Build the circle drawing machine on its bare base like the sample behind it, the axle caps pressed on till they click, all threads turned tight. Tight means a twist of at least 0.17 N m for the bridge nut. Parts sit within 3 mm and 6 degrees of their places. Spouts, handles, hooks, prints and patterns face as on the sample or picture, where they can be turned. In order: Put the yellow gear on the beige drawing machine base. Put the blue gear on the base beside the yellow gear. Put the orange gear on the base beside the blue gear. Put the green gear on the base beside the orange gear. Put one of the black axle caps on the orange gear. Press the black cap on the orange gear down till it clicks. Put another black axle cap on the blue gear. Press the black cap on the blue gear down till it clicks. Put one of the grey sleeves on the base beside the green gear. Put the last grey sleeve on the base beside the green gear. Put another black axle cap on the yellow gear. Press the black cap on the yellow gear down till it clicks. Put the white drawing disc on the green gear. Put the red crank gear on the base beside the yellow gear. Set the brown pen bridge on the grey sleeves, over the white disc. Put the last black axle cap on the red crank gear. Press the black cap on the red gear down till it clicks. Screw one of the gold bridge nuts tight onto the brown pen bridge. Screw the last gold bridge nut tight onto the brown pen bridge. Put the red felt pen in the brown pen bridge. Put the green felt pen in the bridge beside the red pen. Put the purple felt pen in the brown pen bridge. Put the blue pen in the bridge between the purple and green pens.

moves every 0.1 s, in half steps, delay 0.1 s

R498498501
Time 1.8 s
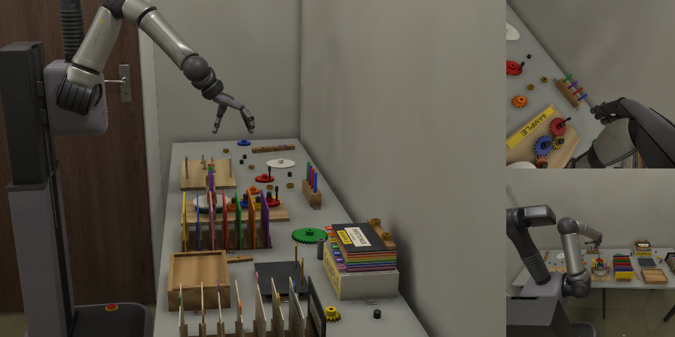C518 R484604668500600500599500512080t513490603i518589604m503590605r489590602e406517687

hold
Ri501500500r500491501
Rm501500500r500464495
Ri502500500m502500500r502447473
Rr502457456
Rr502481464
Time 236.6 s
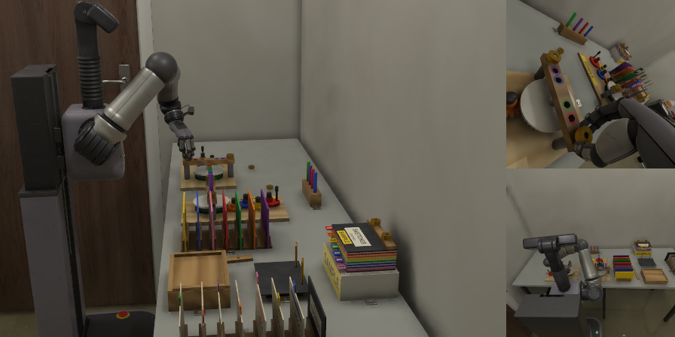C518 R444641730500600500548501412017t512523604i521553605m505554605r492536547e434562684

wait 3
Rt502509498i499495499m500495498
R498498501t501503500i500499500m500498500
Rt500499500i500501500m500501500
R500496500t500498500i500502500m500502500
R503498491t500497500i500503500m500503500
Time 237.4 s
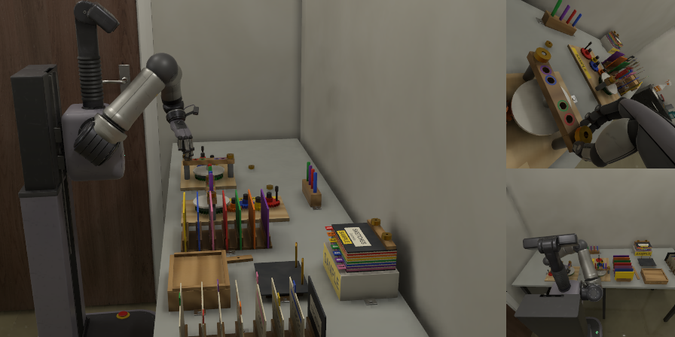C518 R444641730500600501540501408019t512522604i521554605m505555606r492536547e434563685

R510498479t500496500i500505500m500505500
R517500479t500493500i500508500m500507500r500499504
R522500483t501495500i499506500
R525500486t501498500i499504500r500499505
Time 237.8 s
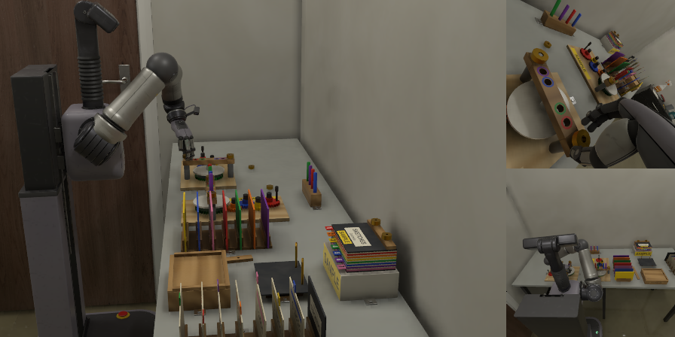C518 R445640728500600501540501408033t511514604i521560605m505560605r492535548e435563683

R525500484t502502500r500499504
R520500475t503505500r500499504
R513500468t503508500
R502500466t501511500
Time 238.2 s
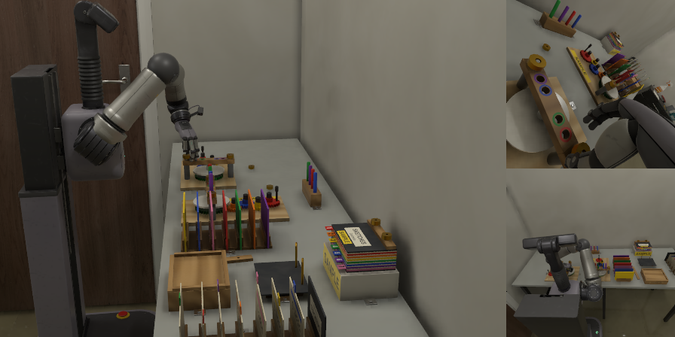C518 R448640726500600501540501408045t513506604i520563605m505563605r492534554e436563681

R490500466t498513500
R478500476t495513499
R469500489t492510499
R467500505t491505499
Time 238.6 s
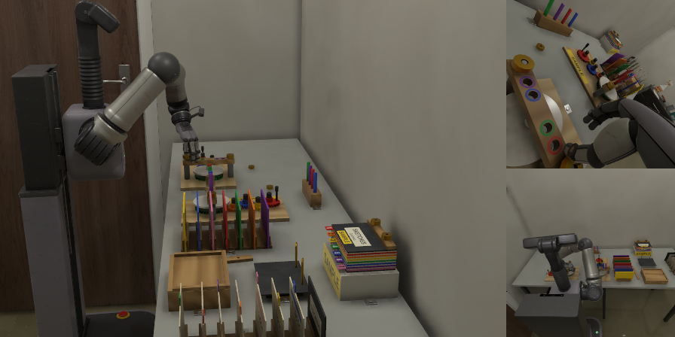C518 R448640721500600501540501408035t520516605i520563605m505564605r492534555e436562677

R470500520t492499500
R480502527t494495500
R489502531t495491501
R501502531t498487502
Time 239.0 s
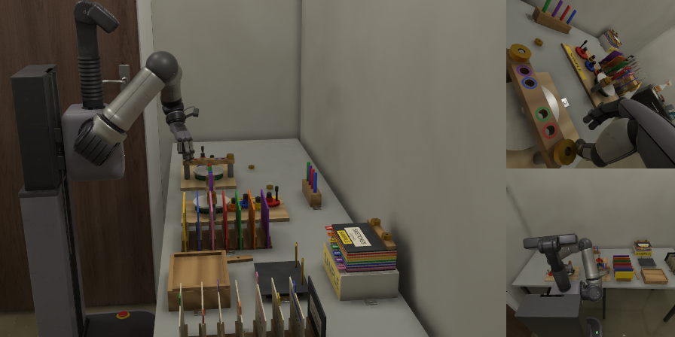C518 R444640722500600501540501408024t510526602i520563605m505564605r492534555e435561679

R510502527t502486502
R520500520t505487502
R526500511t508491501e500504507
R528500499t509496501
